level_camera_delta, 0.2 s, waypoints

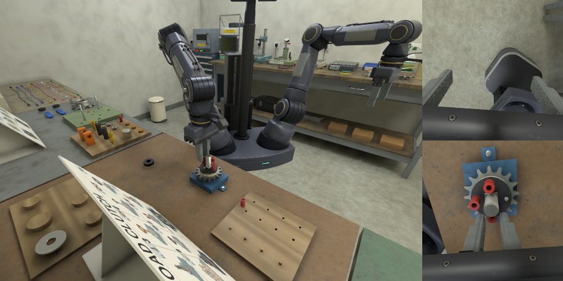R -32 370 549, 0 100 0, -66 0 -75, 20. L 620 242 724, 0 100 0, -79 0 -61, 110. Base. Camera 464, -1 49 87, 100 1 0

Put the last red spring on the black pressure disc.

R507467491499504500500 L500500500 B500500500
